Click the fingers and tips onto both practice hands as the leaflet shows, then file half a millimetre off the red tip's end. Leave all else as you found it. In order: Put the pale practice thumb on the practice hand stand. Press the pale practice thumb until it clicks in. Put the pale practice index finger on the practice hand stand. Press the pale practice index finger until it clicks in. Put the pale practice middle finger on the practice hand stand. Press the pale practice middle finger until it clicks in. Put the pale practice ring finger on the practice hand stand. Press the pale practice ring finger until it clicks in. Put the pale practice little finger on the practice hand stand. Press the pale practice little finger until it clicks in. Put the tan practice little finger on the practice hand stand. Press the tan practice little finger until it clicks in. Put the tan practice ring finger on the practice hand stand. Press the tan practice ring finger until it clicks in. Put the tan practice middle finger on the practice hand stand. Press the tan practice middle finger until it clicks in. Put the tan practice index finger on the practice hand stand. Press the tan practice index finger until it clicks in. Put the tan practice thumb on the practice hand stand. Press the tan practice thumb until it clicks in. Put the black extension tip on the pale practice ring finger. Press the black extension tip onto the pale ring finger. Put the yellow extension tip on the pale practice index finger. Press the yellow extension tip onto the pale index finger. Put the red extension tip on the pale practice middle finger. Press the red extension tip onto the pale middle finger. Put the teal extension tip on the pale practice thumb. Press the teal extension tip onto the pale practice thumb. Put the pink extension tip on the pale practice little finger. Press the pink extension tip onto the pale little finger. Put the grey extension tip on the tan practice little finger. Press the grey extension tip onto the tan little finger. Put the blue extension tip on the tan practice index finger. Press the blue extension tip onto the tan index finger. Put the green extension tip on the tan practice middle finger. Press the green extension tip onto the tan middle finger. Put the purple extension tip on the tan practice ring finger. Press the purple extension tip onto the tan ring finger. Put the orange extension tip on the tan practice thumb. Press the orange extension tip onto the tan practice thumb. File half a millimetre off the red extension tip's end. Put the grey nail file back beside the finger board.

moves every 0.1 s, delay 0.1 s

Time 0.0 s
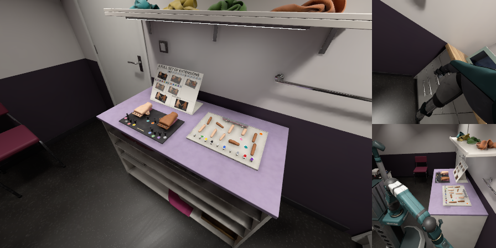C541 R696628283500600500595500532096t515488623i521606624m504606625e590549244 E537540

hold
R500498500
R500494500e500494500
R500487500e500487500
R500481500e500481500
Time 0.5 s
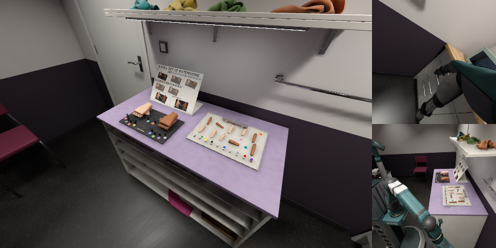C541 R696627283500600500595500532096t515488623i521606624m504606625e589550244 E537540

R500477500e499479500
R500474500e499478500
R500476500e499479500
R500479500e500480500
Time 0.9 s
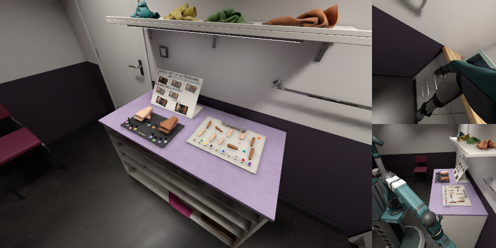C541 R696626283500600500595500532096t515488623i521606624m504606625e589550244 E537540

R500480500e500480500
R500479500e500479500
R500479500e500479500
R500481500e500479500
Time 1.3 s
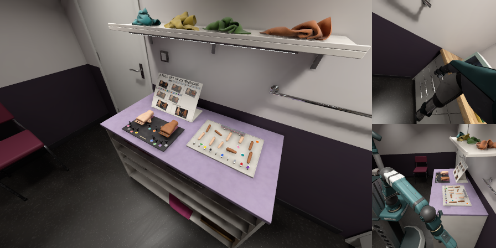C541 R696626283500600500595500532096t515488623i521606624m504606625e589550244 E537540

R500480500e500479500
R500479500e500479500
R500479500e500479500
R500480500e500479500
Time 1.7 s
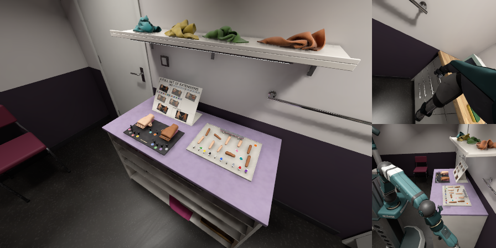C541 R696626283500600500595500532096t515488623i521606624m504606625e589550244 E537540

R500479500e500479500
R500479500e500479500
R500483500e501480500
R500489500e502483501
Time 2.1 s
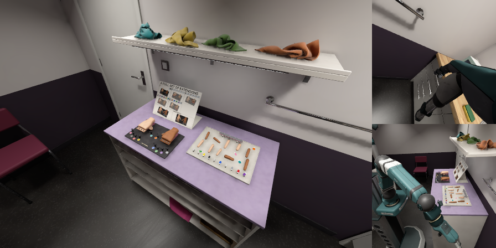C541 R696626283500600500595500532096t515488623i521606624m504606625e589549244 E537540

R500495500
hold
hold
hold
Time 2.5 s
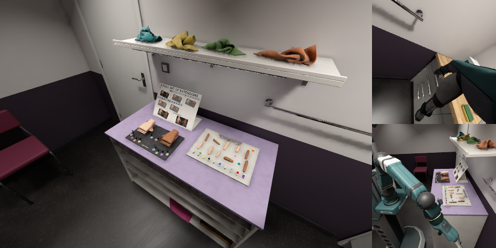C541 R696628283500600500595500532096t515488623i521606624m504606625e590549244 E537540

hold
R494509500
R486521501500499500500
R476537501500498500500
R468549501500498500500
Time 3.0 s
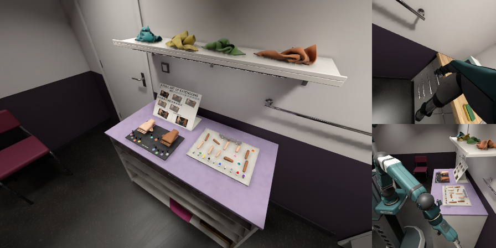C541 R693632284500600500594500533096t515488623i521606624m504606625e589549244 E537540

R464556502500498500500
R465555502500498500500
R469548502500498500500
R475539501500498501500
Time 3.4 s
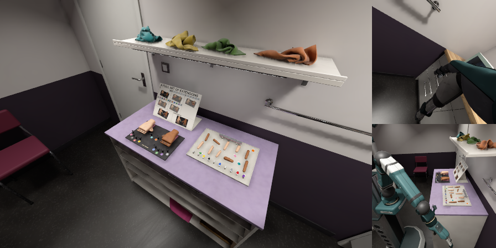C541 R679654284500600500593500536096t515488623i521606624m504606625e588548245 E537540

R480531501500498501500
R483526501
R487519501500499500500
R492511501
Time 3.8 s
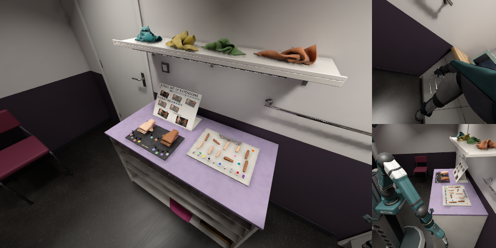C541 R670669284500600500592500538096t515488623i521606624m504606625e591550247 E537540

R496505501
hold
hold
R500500500
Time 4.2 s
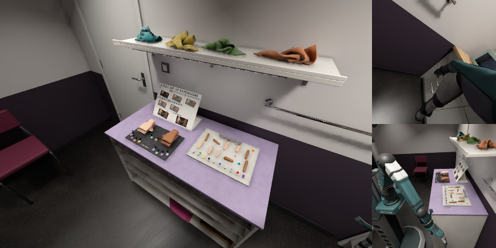C541 R667672285500600500592500539096t515488623i521606624m504606625e591551248 E537540

hold
B500500503
B500500509
B500500516
B500500523
B500500529
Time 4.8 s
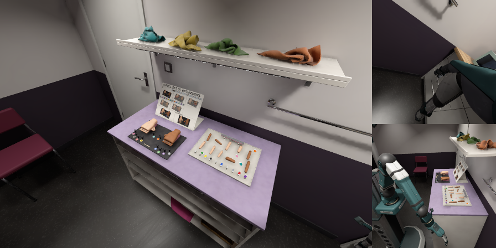C541 R667672285500600500592500539096t515488623i521606624m504606625e591551248 E537540

B500500535
R500500501 B500500541
B500500547
B500500552
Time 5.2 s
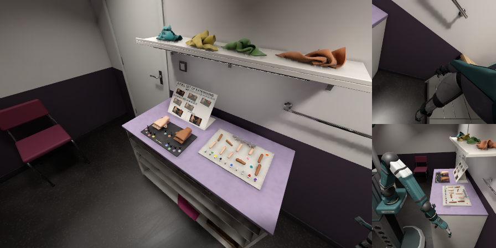C541 R667672285500600500592500539096t515488623i521606624m504606625e591551248 E537540

B500500557
B500500562
B500500566
R499500501 B500500570
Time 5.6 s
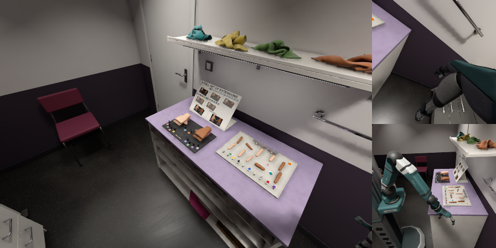C541 R667672285500600500592500539096t515488623i521606624m504606625e591551248 E537540

R499500501500499500500 B500500574
B500500577
R500499500500500500500 B500500579
B500500581
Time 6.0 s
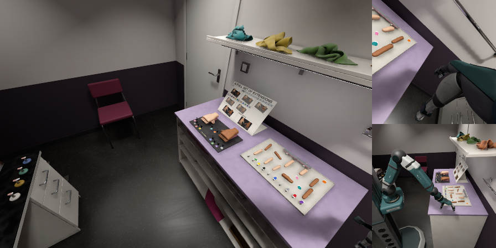C541 R667672285500600500592500540096t515488623i521606624m504606625e591551248 E537540

R500500500 B500500584
B500500585
B500500586
B500500586
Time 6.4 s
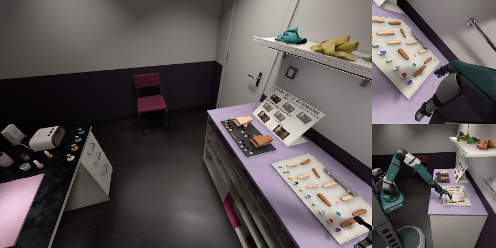C541 R667672285500600500592500539096t515488623i521606624m504606625e591551248 E537540

B500500586
B500500585
B500500583
B500500581
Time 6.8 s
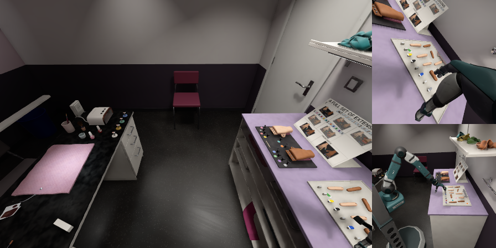C541 R667672285500600500592500539096t515488623i521606624m504606625e591551248 E537540

B500500579
B500500577
B500500573
B500500570
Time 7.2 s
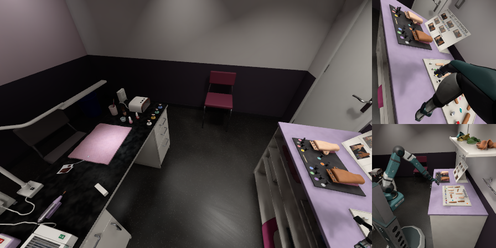C541 R667672285500600500592500539096t515488623i521606624m504606625e591551248 E537540

B500500565
B500500561
R500500500 B500500556
B500500551
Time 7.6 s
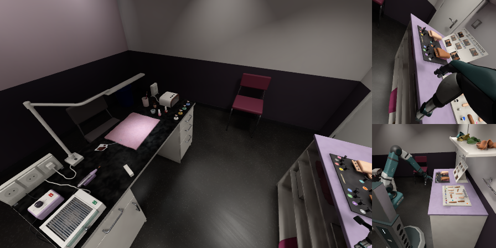C541 R667672285500600500592500539096t515488623i521606624m504606625e591551248 E537540

B500500545
R500500500 B500500539
R500500499 B500500534
B500500528
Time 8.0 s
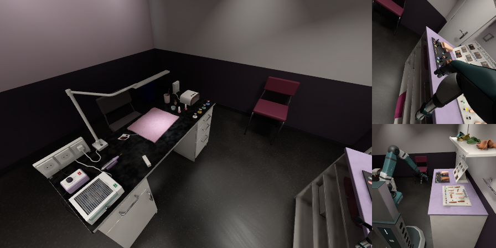C541 R667672285500600500592500539096t515488623i521606624m504606625e591551248 E537540

B500500521
B500500514
R501500500 B500500508
B502500503
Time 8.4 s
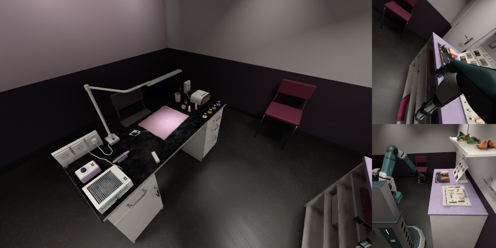C541 R667672285500600500592500539096t515488623i521606624m504606625e591551248 E537540

B507500500
R500500500 B516500499
B525500499
B533500499
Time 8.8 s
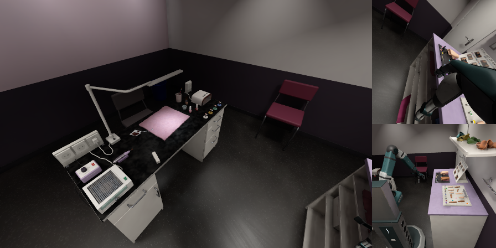C540 R668672285500600500592500539096t515488623i521606624m504606625e592551249 E537540

B541500499
B548500499
B555500500
B560500500
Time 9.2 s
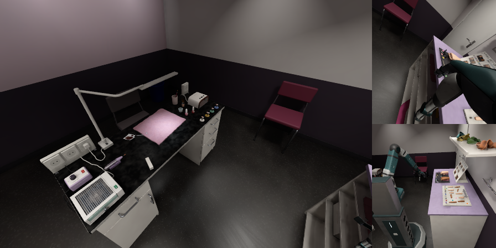C541 R667672285500600500592500539096t515488623i521606624m504606625e592551248 E537540

B564500499
B567500499
B570500499
B571500499
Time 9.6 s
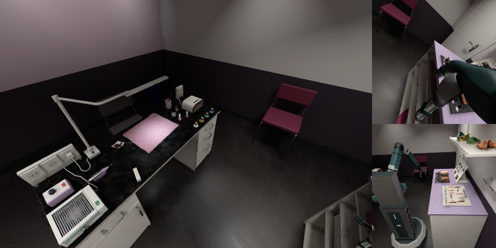C541 R667672285500600500592500539096t515488623i521606624m504606625e592551248 E537540

B571500499
B569500500
B567500500
B563500499
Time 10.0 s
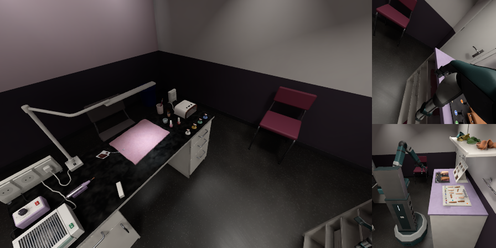C541 R667672284500600500592500539096t515488623i521606624m504606625e593551251 E537540

B558500499
B552500500
B546500500
B538500500
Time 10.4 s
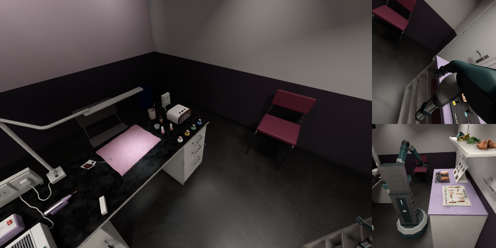C541 R667672284500600500592500539096t515488623i521606624m504606625e591551248 E537540

B530500500
B522500500
B513500499
hold
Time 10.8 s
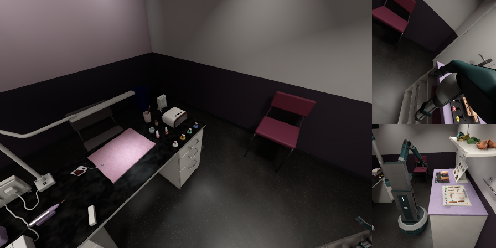C541 R667672284500600500592500539096t515488623i521606624m504606625e591551248 E537540

B500500496
B500500490
B500500482
B500500474
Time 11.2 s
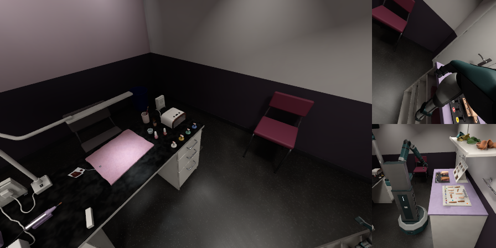C541 R668672285500600500592500539096t515488623i521606624m504606625e592551248 E537540

R500500499 B500500468
B500500462
B500500456
B500500449
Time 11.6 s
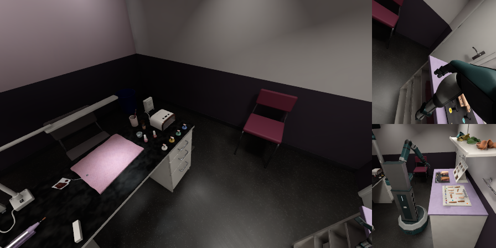C541 R667672284500600500592500539096t515488623i521606624m504606625e592551248 E537540

R500500499 B500500444
B500500439
R501500499500501500500 B500500435
B500500430
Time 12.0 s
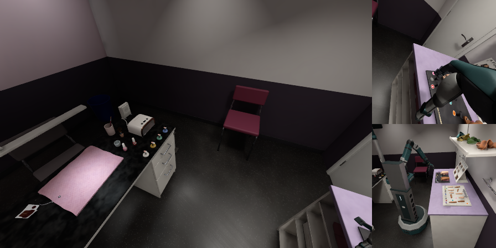C541 R667672284500600500592500539096t515488623i521606624m504606625e592551248 E537540

R500500500500500500500 B500500426
B500500423
R500499500 B500500421
B500500419
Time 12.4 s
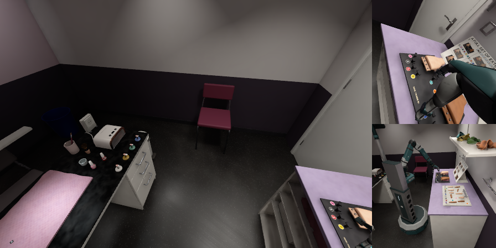C541 R668672284500600500592500539096t515488623i521606624m504606625e592551248 E537540

B500500417
B500500415
B500500414
B500500415
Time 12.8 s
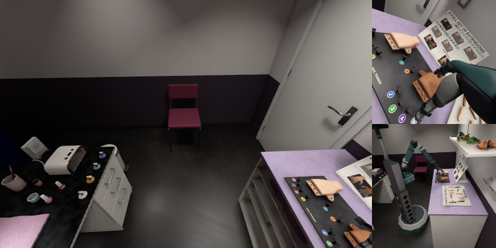C541 R668672284500600500592500539096t515488623i521606624m504606625e591551248 E537540

R500500499 B500500416
B500500416
B500500418
B500500420
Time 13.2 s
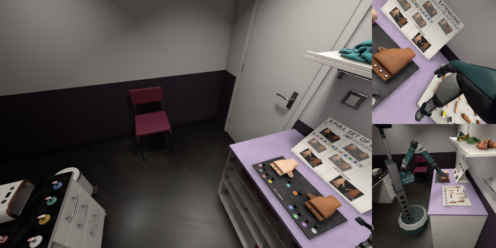C541 R668672284500600500592500539096t515488623i521606624m504606625e592551246 E537540

R500500500 B500500424
B500500427
B500500431
R500500500 B500500435
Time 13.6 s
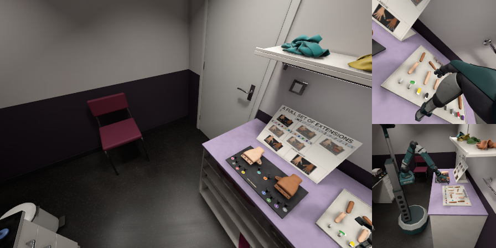C541 R668672284500600500592500539096t515488623i521606624m504606625e592551247 E537540

B500500440
B500500445
B500500452
B500500457
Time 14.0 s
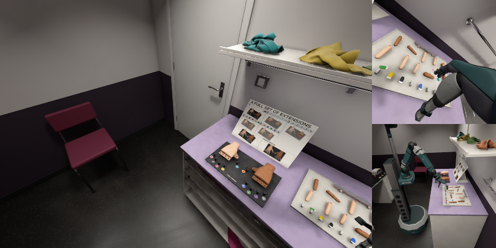C541 R668672284500600500592500539096t515488623i521606624m504606625e591551248 E537540

R499500500 B500500463
B500500470
B500500477
B500500483
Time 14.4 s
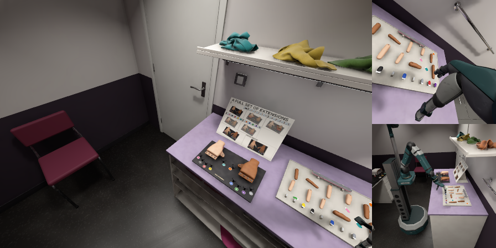C541 R667672284500600500592500539096t515488623i521606624m504606625e591551248 E537540

R500500501 B500500490
B502500496
B513500500
B528500501
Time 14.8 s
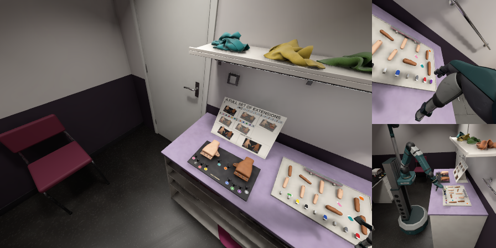C541 R667672285500600500592500539096t515488623i521606624m504606625e592551248 E537540

B541500500
B545500500
B540500500
B527500500
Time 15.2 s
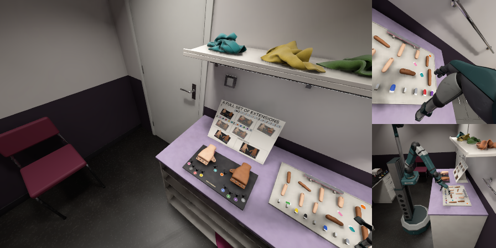C541 R667672284500600500592500539096t515488623i521606624m504606625e591551248 E537540

hold
hold
hold
hold
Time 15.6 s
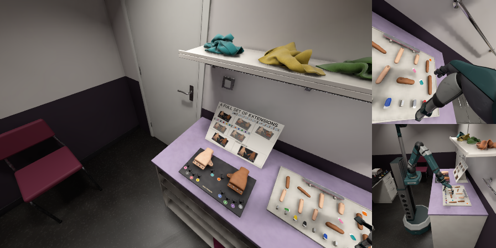C541 R667672285500600500592500539096t515488623i521606624m504606625e592551248 E537540

hold
hold
hold
E489503
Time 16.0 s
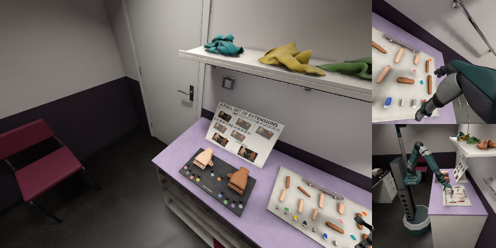C541 R667672285500600500592500539096t515488623i521606624m504606625e591551248 E537540

E463509
E429518
E398526
E379531
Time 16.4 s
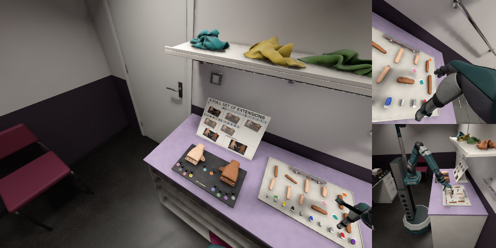C543 R655671315500600500584500555096t515488623i521606624m504606625e587550265 E526543

E377531
E391527
E421520
hold
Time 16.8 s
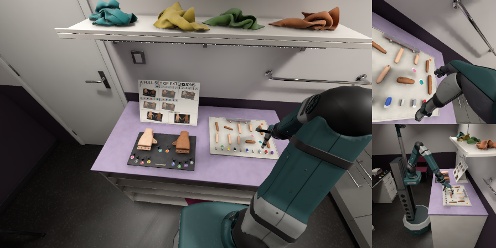C550 R596669382500600500547500588096t515488623i521606624m504606625e560548306 E497550

hold
hold
hold
hold
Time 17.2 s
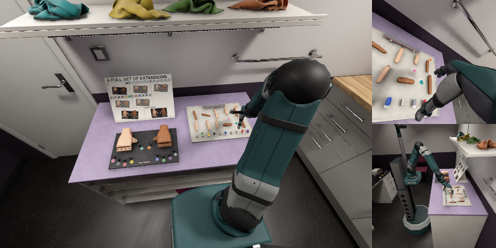C552 R580669392500600500537500593096t515488623i521606624m504606625e552548312 E491552

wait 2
Rt520510500i500499500m500487500
Rt522518501i501489503m500477501
Rt518533501i501477504m499481501
Rt509538499i502477503m499478497
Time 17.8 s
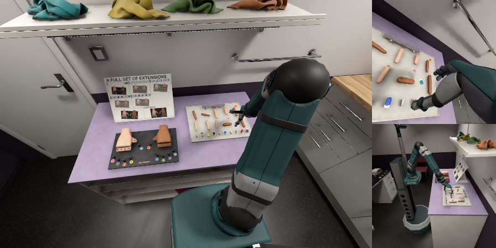C552 R579669392500600500537500593078t534501624i522599626m504590626e552548312 E491552

Rt505534498i501477501m500479496
Rt504522497i499477498m501479494
Rt506510497i498478496m501481492
Rt507504497i498478494m501482490
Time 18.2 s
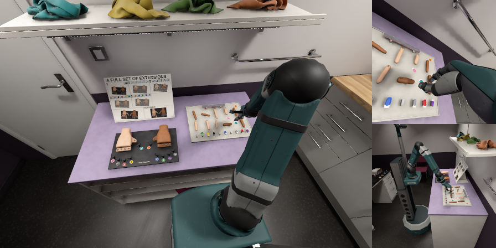C552 R579669392500600500537500593012t541539623i522567627m504564621e552548312 E491552

Rt508501497i499484495m501483489
Rt509501497m501485487
Rt509501497m501486486
Rt508501497m500488485
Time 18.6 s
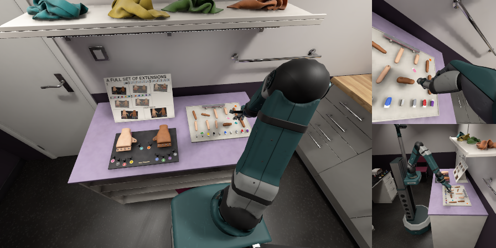C552 R579669392500600500537500593000t552541619i521548622m505542606e552548312 E491552

Rt498500501m500494492
Rt502500499m500493486
Rm500494486
Rm500496488
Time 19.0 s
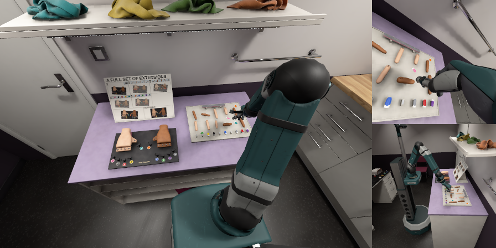C552 R579669392500600500537500593000t556542618i521547621m505531589e552548312 E491552

Rm500500491
Rm500502493
Rm500503494
Rm500503495
